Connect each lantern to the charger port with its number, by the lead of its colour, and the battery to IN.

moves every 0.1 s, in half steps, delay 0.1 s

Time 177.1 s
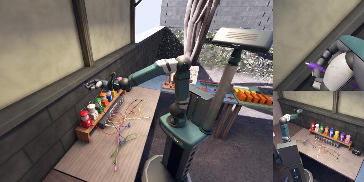C530 R425590422421505439440508579001t519535606i519556608m507545562e569559432

R545558592501520486500t502514492i502487492
R543580588500518483500
R541590584497518483500
R540594581496518482500
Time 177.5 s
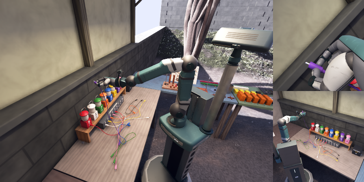C530 R434602441414513450452514587001t519535606i519556608m507545562e574559432

R540594581497518480500
R540592581495518479500
R537592581494518478500
R536592580495518476500
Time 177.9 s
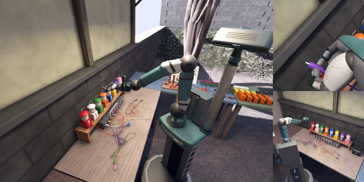C530 R443622458411524461466522591001t519535606i519556608m507545562e571559432

R536592580493518475500
R536592580492520474500
R535592582489520475500
R533592581490520476500
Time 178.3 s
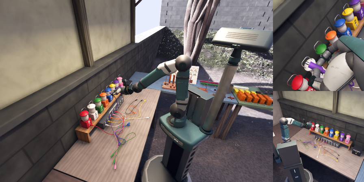C530 R450643474412538472484532593001t519535606i519556608m507545562e563560436

R532592582490518476500
R533590583489520477500
R535590585488520479500
R534588586491518479500
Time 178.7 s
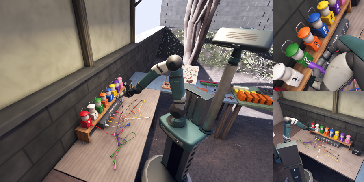C530 R456663491416550480503541591001t519535606i519556608m507545562e552563445

R533588588494514478500
R533588588494510478500
R531588587496506478500
R530590588498502476500
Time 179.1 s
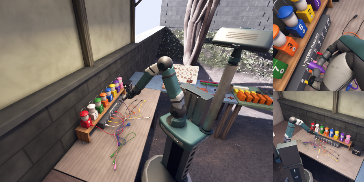C530 R463682509423562484518544588001t519535606i519556608m507545562e541570459

R525592588498498476500
R518592587498496476500
R511594584496494478500
R505598582494494481500
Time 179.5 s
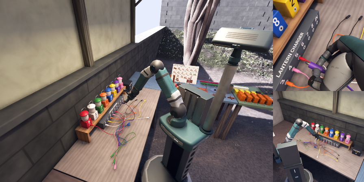C530 R467703527436574481524543587001t519535606i519556608m507545562e532584475

R494602577495496484500
R481602570494496488500
R470600562494498491500
R461594553495498494500
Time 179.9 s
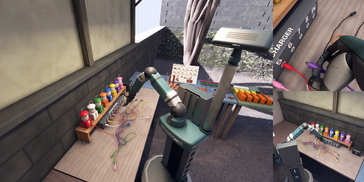C530 R464725542446580475526544586001t519535606i519556608m507545562e523605489

R461580541495500496500
R467558528497500498500
R478536516
R487518511t500512494i502488493
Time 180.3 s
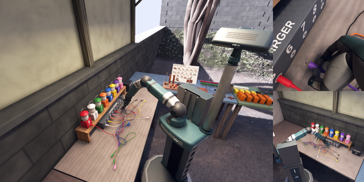C530 R457740550449581471527547584001t519535606i519556608m507545562e519622493

R494506505t500508496i502492495
R499502502t499506497i500493496
Rt501506497i498493496
hold
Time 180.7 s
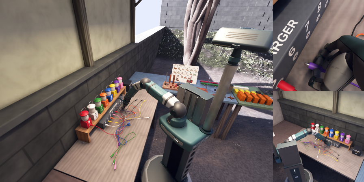C530 R456742550448581472527546584001t518534606i519556608m507545562e518624494

Ri501494497
hold
hold
hold
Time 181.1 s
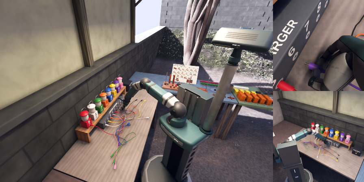C530 R456742550448581472527546584001t519534606i519556608m507545562e518624494

R492498504
R483496510
R479496512
R480496510
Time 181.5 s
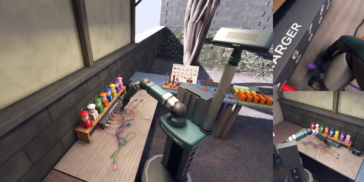C530 R453742552448581472527547584001t519534606i519556608m507545562e518626494

R483498507500500500500
R488500503
R489500505
R490498503
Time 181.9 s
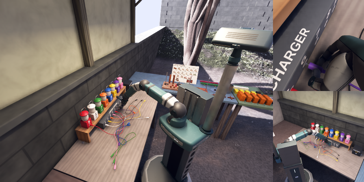C530 R450741553448581471526547584001t518534606i519556608m507545562e517628494

R493498503
R494500501500500500500t501508496i501492496
Rt501510495i502491495
Rt501511495i502490494
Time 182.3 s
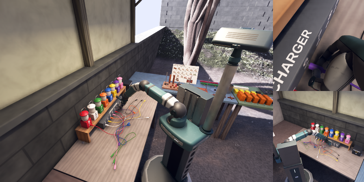C530 R449741554448581471526547584001t518534606i519556608m507545562e517629494

Rt502515492i503486491m500500501
R493498500t504523486i505479485
R487498501t504527481i506476480
R483498500i506475480
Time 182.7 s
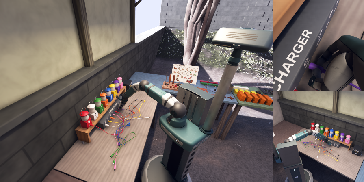C530 R449741554448581471527547584001t518535606i518557608m507545563e516629494

R480498500t504527480i506474479
R478496499500498500500
R478494499i507474478m500500499
hold
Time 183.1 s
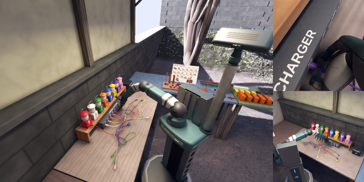C530 R447741553448580470527548584000t517537606i518557609m507545563e516631493

hold
R481496499
hold
Rt504520487i505478485
R483496500t502507497i502491496
R486496499t500499500i500501500
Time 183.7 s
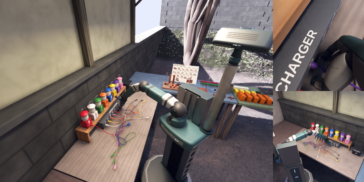C530 R447741553448580471527548583000t516537605i518558609m507545562e516631493

R491498499500498500500t501496500i500502500
R504502498t500493501i499503499
R517496500500502500500t500490502i499505498m500499505
R526484502t501494501i499505498m500498507
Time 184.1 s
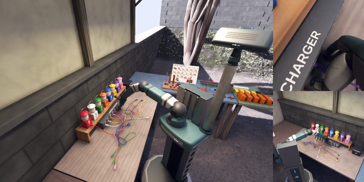C530 R446741553448580471526548584006t516533605i518563609m507545562e516630493

R538464503500504500500i500503499m500498508
R548452495498504499500t501500500m500500507
R550446472501500498500i500499500
R548448444501496498500m500501503
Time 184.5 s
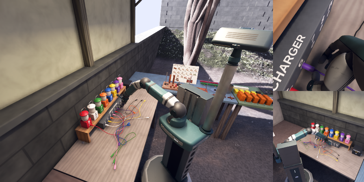C530 R455733553447580472529548583011t517529606i517566608m507543572e520616492

R545452421503492500500i500499500
R542460405503488500500
R543466390504484498500
R543470383504482498500
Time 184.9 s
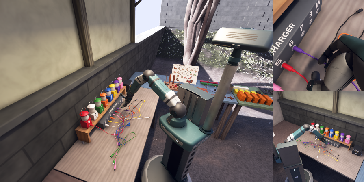C530 R465724535449581471523545586011t517529606i517565607m507544574e525597483

R542474377504480498500
R543478376504480498500
R540484373504476498500
R537490371504474498500
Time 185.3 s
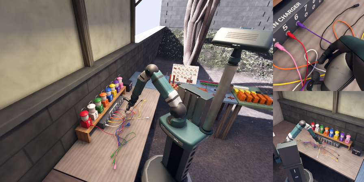C530 R475718510454582467511542590011t517529606i517565607m507544574e528584472

R531498369504470498500
R525508367506466499500
R515520367506464499500
R508528370504460501500
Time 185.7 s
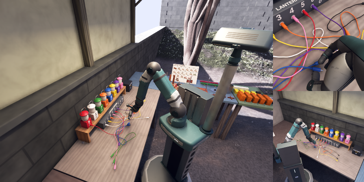C530 R483719483463584461490538592011t517529606i517565607m507544574e526580462

R500536377504460501500
R497542392504464501500
R494536424502474501500
R494528454502484501500
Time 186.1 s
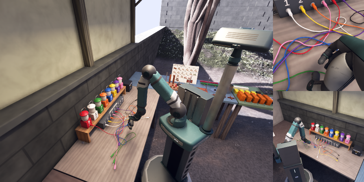C530 R484726459474586456466534587011t517529606i517565607m507544574e516585455

R495514476
R497506490
hold
hold
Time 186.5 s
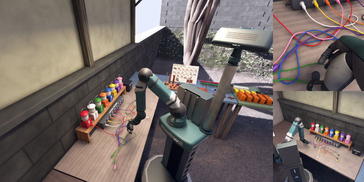C530 R484729455476586455461534586011t517529606i517565607m507544574e514587454

hold
hold
R499488512500502500500t500498500i500502500
R497476528502506501500
R495466558504512505500
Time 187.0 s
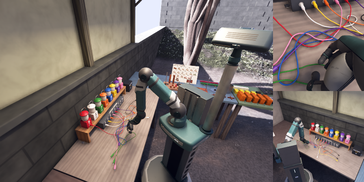C530 R483727458474586456463533587013t517528606i517567608m507544574e516585455

R491462587505518506500
R491464612506522505500
R491470625508522506500
R494476631510522507500
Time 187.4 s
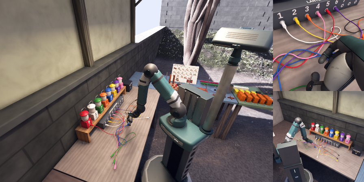C530 R480719479465586464475528593013t517527606i517567608m507544574e525581462

R497484634510522507500
R500492636511520505500
R505500637511518505500
R507508636512518504500
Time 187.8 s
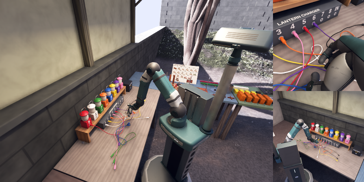C530 R479717508457587476488521597013t517527606i517567608m507544574e529584473

R509514635512516504500
R510520633512514504500
R513526633512514504500
R515534632512514504500
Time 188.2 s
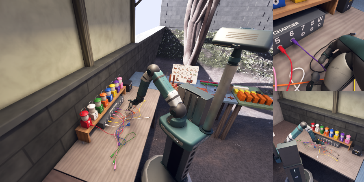C530 R480721536452587488498513599014t517527606i517567608m507544574e531593485

R518540629512512504500
R520546626512510501500
R522552622512510501500
R523562615512510501500
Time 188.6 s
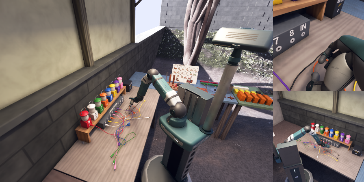C530 R483730563451587498506505600014t517527606i517567608m507544574e533608498

R522570600509508501500
R517570569507506500500
R512564538
R507550515
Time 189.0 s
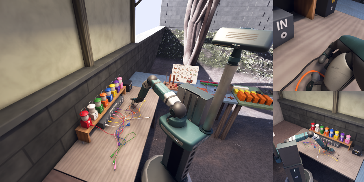C530 R486744579451587504510501599014t517527606i517567608m507544574e534626505

R504534505
R503520502502500501500
R503510500
R501510498
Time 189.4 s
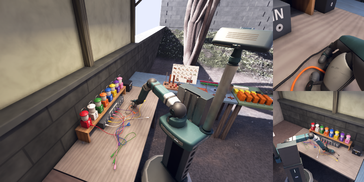C530 R486748579450587505510500599013t518527606i518567607m507544574e534630506

hold
Rt498500501i499500501
hold
Rt499505501i500496501
hold
Ri500495500
Rt499503500i500495500
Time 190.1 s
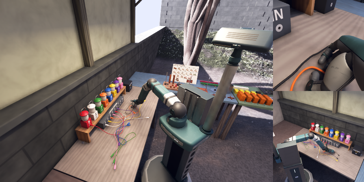C530 R487748580450587506510500599009t519530606i518564608m507544574e534630506

Ri501495500
Ri501496500
Rt498497500i500496501
Ri500496501
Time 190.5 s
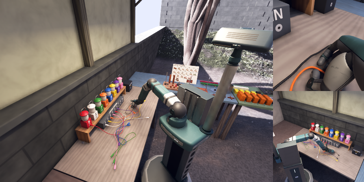C530 R487748580450587505510500599005t519532606i519559607m507544574e534630506

Ri500496501
Ri501496501
Ri500496501
Ri500498500
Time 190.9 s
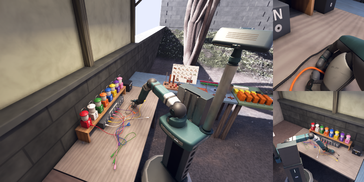C530 R487748580450586506510500599004t518530606i519554608m507544574e534630506

Rt499502500i500498499
Rt500506499i501496498m500500497
Rt500507498i501495497
Rt500507498i501495497m500500497
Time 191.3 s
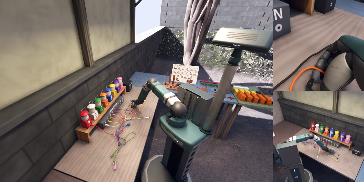C530 R487748579450587505510500599000t519533605i520551606m507544572e534630506

Rt500506499i501495498m500500497
Rm500500497
Rm500500497
R498504499t499505499i500494498m500500497
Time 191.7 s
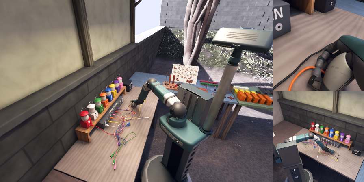C530 R487748579450587505510500599000t519536605i521550606m507544568e534630506

R498498499t499506498m500500497
R498486499i500494497m500500497
R499470502497502500500t500507497i501493496m500500497
R499446502496504502500t499505498i500495497
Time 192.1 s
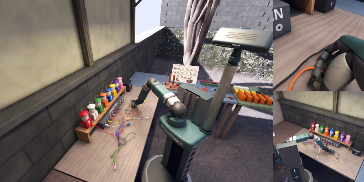C530 R486746579450587505510500599000t519536606i520549607m507544565e535627506

R499426502493506503500t499503499i500497498m500501499
R500414500490508503500
R501408498486510505500m500500501
R504408495485514507500t500504499i501496498
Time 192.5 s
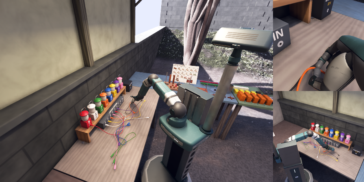C530 R486730580448586502515506599000t518536606i519549607m507545563e537613502

R506408495481518509500t500505498i501495497
R509408491479522509500t500506498m500500499
R510408490477524511500i501494496
R508416489477526511500t500507497
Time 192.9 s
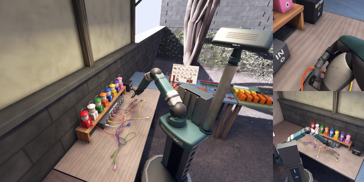C530 R488710578443582499529521593000t518536606i519549607m507544564e541598495

R508426489479526509500t500508496i501493495
R506446492483520507500
R504466495489514505500t500506497i500493496m500501499
R501484498i500494496
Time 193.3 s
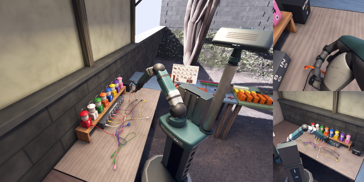C530 R489696576437578498542536584000t519537606i521549607m507544563e543590490

Rt500503499i500496498
Rm500500501
Rt500504498m500499502
hold
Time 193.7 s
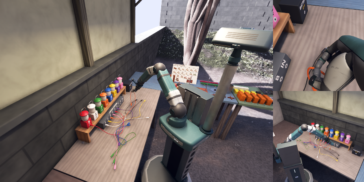C530 R489695576437577498543537582000t519536607i520549608m507545563e544590490

Ri500496497
Rm500500501
hold
hold
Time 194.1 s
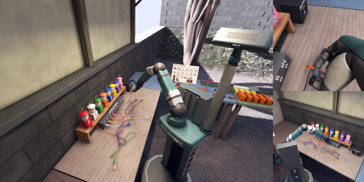C530 R489695576437577498543537583000t518536606i519549608m507544564e544590490

hold
hold
hold
hold
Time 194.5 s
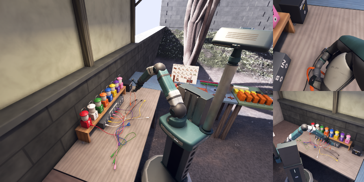C530 R489695576437577498543537583000t518536606i519549608m507544565e544590490

hold
hold
hold
hold
